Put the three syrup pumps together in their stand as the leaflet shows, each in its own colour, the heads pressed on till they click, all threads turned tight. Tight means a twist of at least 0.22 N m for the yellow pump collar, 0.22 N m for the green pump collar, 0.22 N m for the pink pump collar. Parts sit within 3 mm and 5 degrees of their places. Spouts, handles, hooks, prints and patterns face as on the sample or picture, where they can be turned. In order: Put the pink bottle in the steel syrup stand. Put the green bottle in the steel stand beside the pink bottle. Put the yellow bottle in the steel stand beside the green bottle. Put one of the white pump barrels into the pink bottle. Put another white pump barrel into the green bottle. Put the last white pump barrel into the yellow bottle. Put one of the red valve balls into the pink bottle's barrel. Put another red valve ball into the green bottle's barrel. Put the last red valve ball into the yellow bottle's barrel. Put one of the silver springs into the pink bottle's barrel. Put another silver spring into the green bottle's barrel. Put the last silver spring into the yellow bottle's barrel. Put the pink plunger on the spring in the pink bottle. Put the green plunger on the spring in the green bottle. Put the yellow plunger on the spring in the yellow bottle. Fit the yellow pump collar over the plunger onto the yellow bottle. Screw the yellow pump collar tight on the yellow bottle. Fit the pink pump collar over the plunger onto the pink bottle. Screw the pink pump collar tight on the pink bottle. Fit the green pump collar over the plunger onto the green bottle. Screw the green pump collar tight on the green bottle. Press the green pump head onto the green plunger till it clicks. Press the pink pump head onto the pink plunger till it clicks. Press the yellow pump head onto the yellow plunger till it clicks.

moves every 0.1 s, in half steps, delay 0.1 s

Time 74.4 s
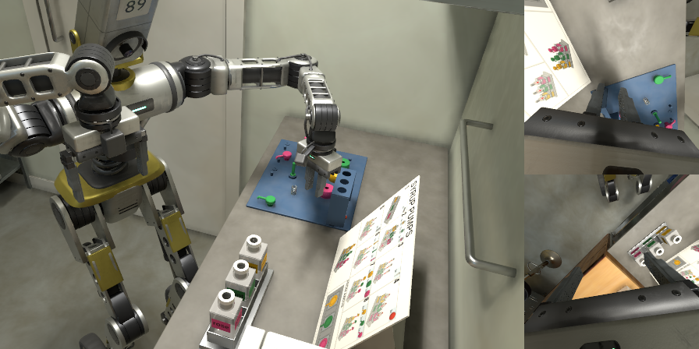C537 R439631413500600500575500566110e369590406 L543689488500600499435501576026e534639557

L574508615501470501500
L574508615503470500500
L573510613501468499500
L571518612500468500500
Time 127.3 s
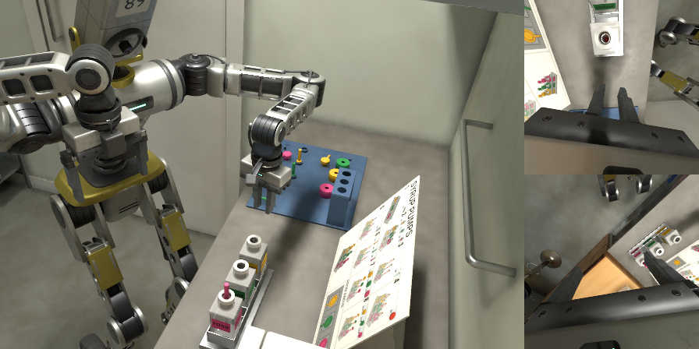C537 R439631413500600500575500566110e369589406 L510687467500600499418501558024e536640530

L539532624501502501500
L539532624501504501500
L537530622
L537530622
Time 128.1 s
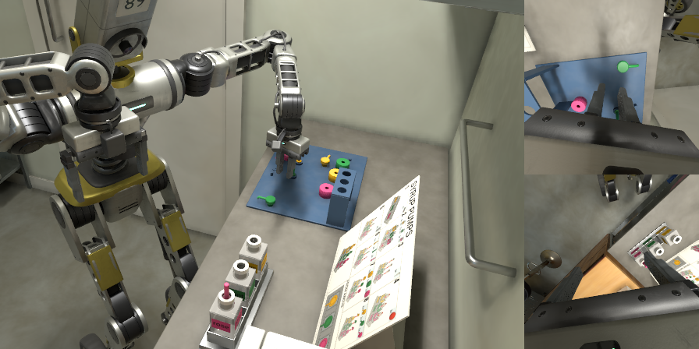C537 R439631413500600500575500566110e369589406 L526700520500600499420500560024e516634588

L537530620500502500500
L534528614
L528522590
L520514561
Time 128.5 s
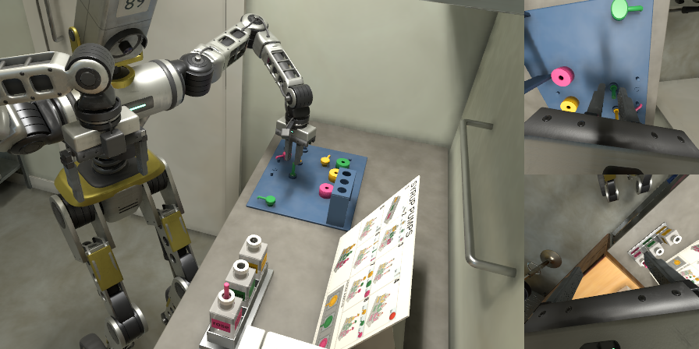C537 R439631413500600500575500566110e369589406 L533707545500600499421500561024e498628602

L511508531
hold
hold
hold
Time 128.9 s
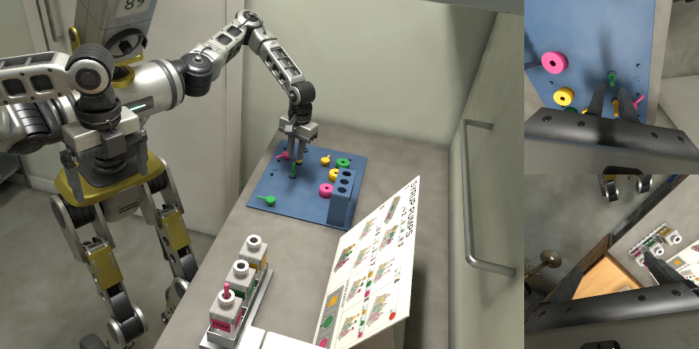C537 R439631413500600500575500566110e369589406 L535708551500600500421500561024e494627604

L500500500
L500504500
L500528500
L500550500
L500552500
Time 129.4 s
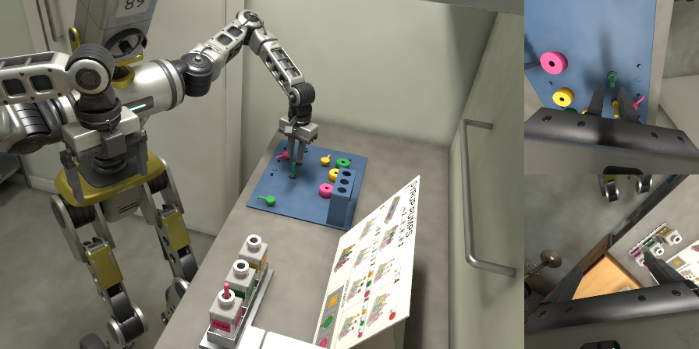C537 R439631413500600500575500566110e369589406 L535711551500600500421500561024e495627603

L500542500e517510492
L499524501e509512495
hold
hold
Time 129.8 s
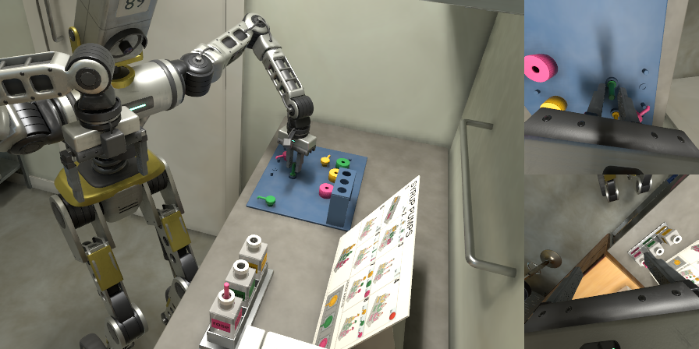C537 R439631413500600500575500566110e369589406 L535720551500600500421500561024e498628602

L500498500500502500484
hold
hold
hold
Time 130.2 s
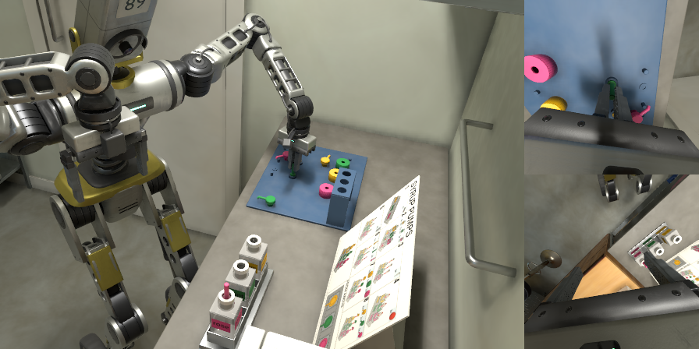C537 R439631413500600500575500566110e369589406 L535719551500600500422500562009e498629602

hold
L500500500500500500497
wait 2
L501472499
L497446491
L485440456
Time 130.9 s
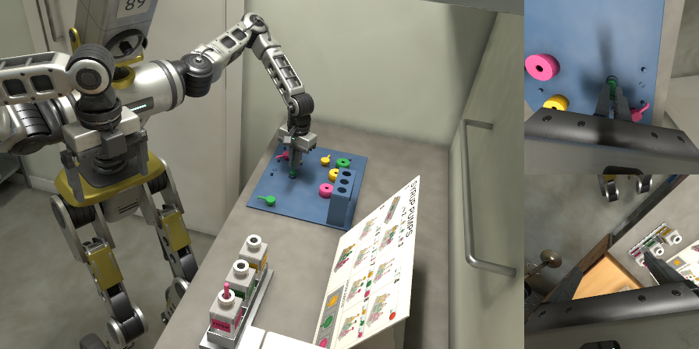C537 R440631413500600500575500566110e369589406 L535715551500600500422500562009e497628602

L475446419500502500500
L468452395500504500500
L465458389500506500500
L466460386500506500500
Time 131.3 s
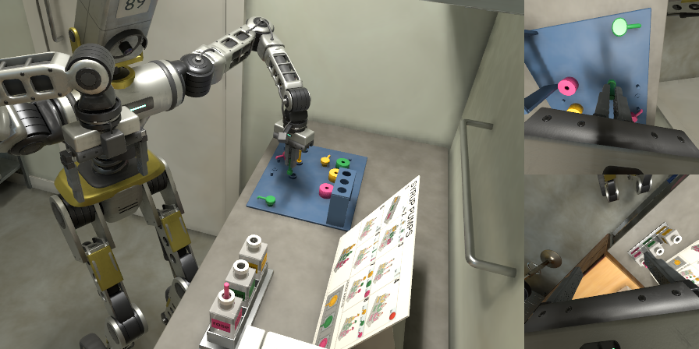C537 R439631413500600500575500566110e369589406 L530704533500600500423500564009e502630599

L466460386500504500500
L466460386500504500500
L466460386500504500500
L466460386499504501500e570518383
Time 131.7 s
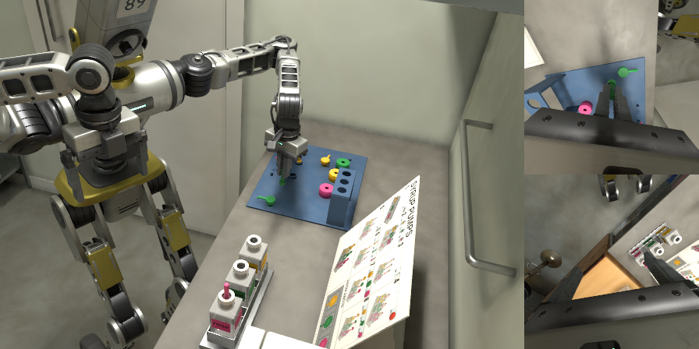C537 R439631413500600500575500566110e369589406 L522695508501600500425500566009e520637583

L466460386499506501500
L466458386500506500500
L464460388500504500500
L464460388500504500500
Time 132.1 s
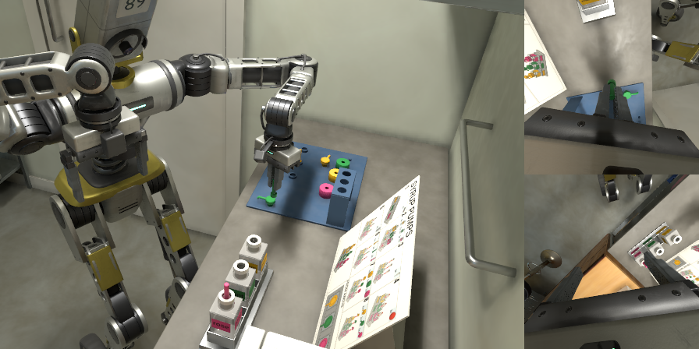C537 R439631413500600500575500566110e369589406 L515686484500600500428500569009e534640556

L466460386500506500500
L464460385499506501500e494476373
L464464385499506501500
L464474385499506499500
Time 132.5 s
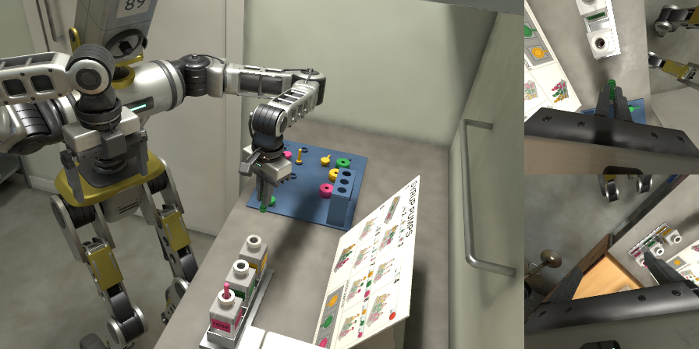C537 R439631412500600500575500566110e369589406 L508678459500600501430499571009e535637527

L463486383499506499500
L464500382
L467510390497504500500
L476516417497504500500
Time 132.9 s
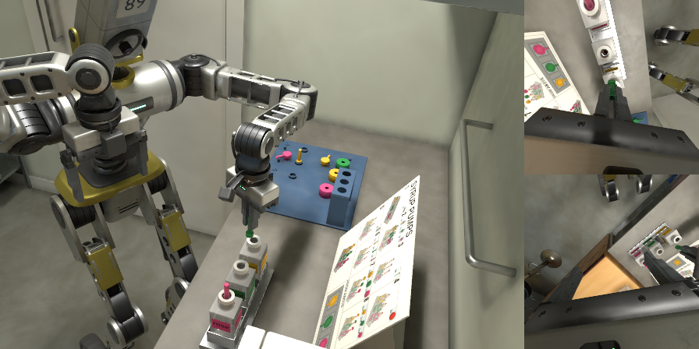C537 R439631413500600500575500566110e369589406 L500675434500600501432499574009e527634502

L487518449
L493514476
hold
L501502499500502500500
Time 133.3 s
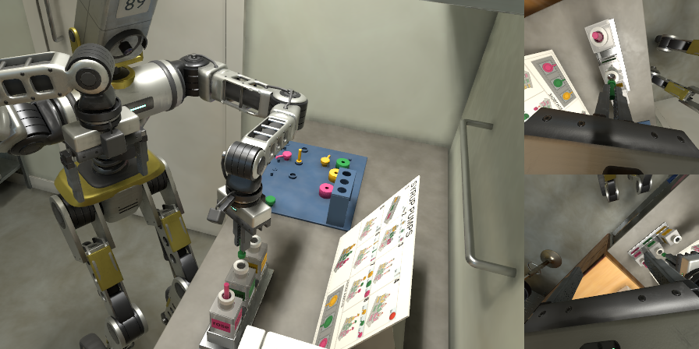C537 R439631413500600500575500566110e369589406 L497678424500600500433500575009e520634491

hold
hold
L499520501
L499540501
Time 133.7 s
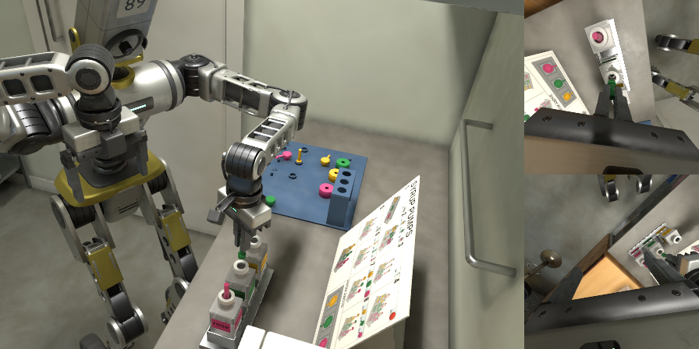C537 R439631413500600500575500566110e369589406 L497679424500600500434500575009e520634491

L500544500
L499534499
L500530500
L500528500
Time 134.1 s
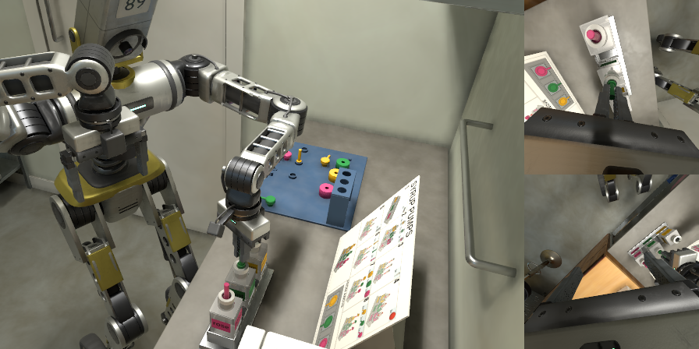C537 R439631413500600500575500566110e369589406 L497687424500600500434500575009e521638492

L500522500
hold
hold
hold
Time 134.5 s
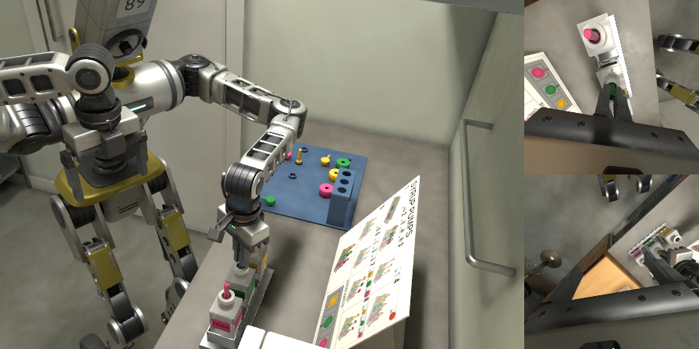C537 R439631413500600500575500566110e369589406 L497690424500600500434500575009e521640492

L500504500500500500512
hold
L500500500
hold
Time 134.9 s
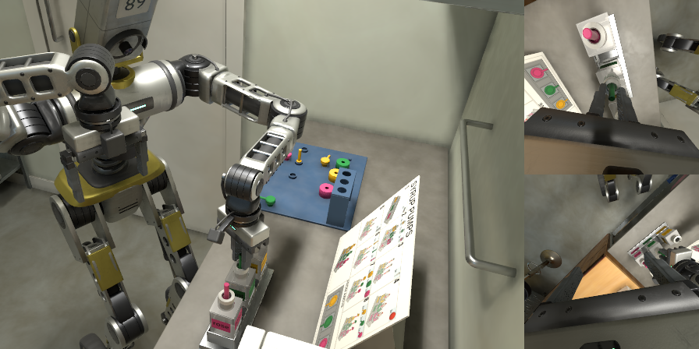C537 R439631412500600500575500566110e369589406 L497690424500600500434500575021e521640492

L500484500
L500458503
L505438520500500500503
L513430546
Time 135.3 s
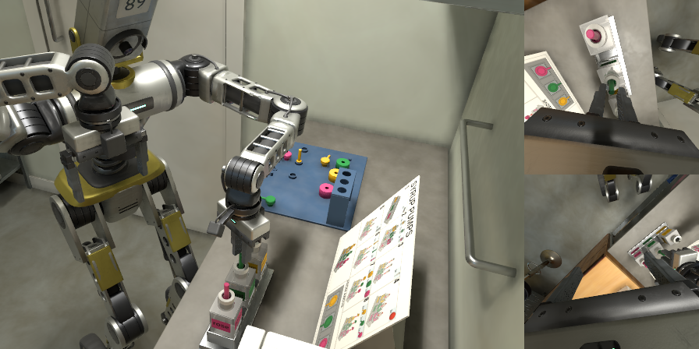C537 R439631412500600500575500566110e369589406 L497684425500600500434500575021e521638492

L525452575
L533492601500502500500
L539522618
L539530624501502501500
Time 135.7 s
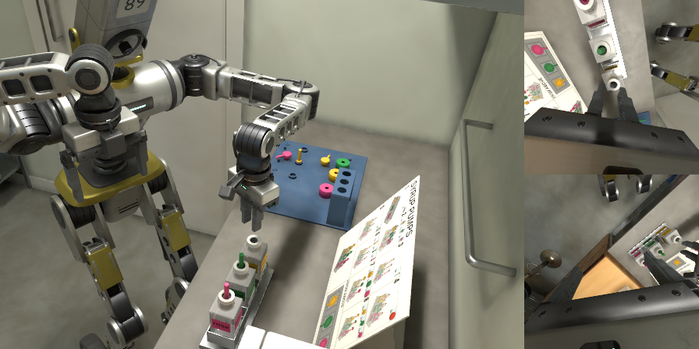C537 R439631412500600500575500566110e369589406 L503678442501600499435501576024e529635505

L537532625
L537532625503502500500
L539532624
L539532624501502501500
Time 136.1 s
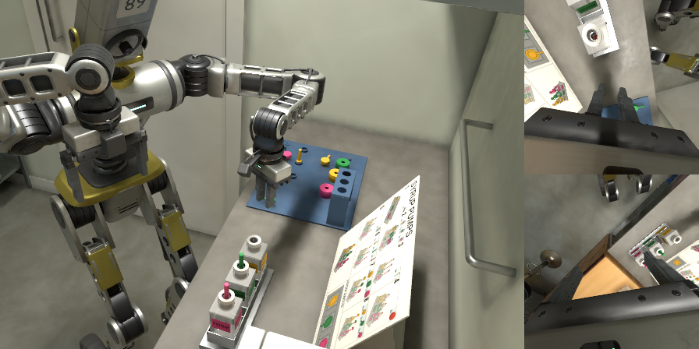C537 R439631413500600500575500566110e369589406 L511684469501600500436501576024e536639532

L539530624
L539530624500502500500
L537530622
L537530622503502500500
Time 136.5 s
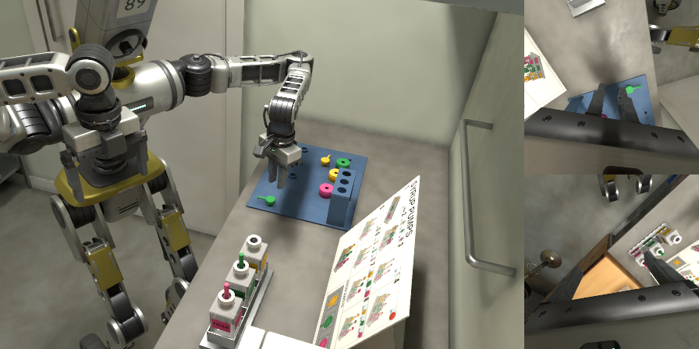C537 R439631413500600500575500566110e369589406 L519691496500600499437501577024e531640564

L539528624503502500500
L539528624500502500500
L539528624500502500500e405470594
L539530624e408474572
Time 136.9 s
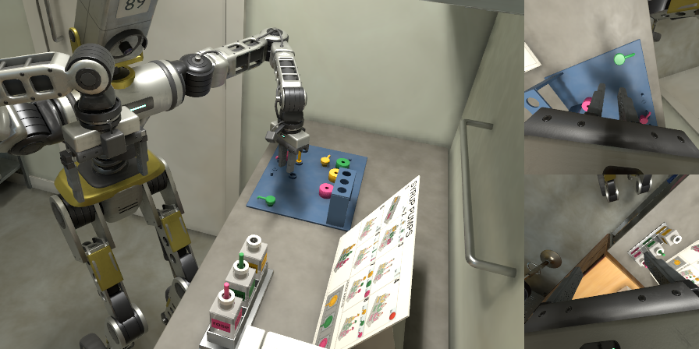C537 R439631413500600500575500566110e369589406 L527697522500600499438500578024e514634590

L540530622501502499500e411476560
L540528622e421480545
L539528621500502500500
L536528618500504500500
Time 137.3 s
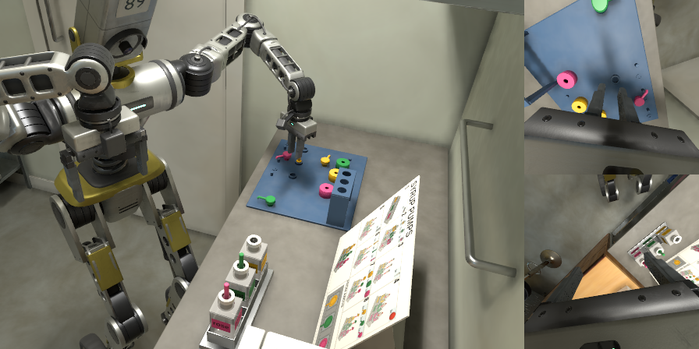C537 R439631413500600500575500566110e369589406 L535703549500600500439500579024e495629604

L532524602
L524518577
L515510547
L505504520
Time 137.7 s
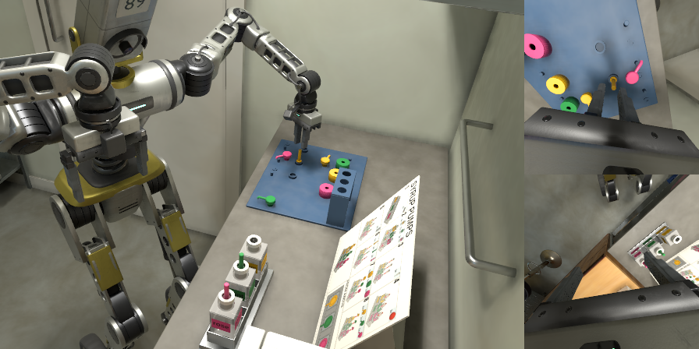C537 R439631413500600500575500566110e369589406 L541708569500600500440500580024e486626607

hold
hold
hold
hold
L500500497
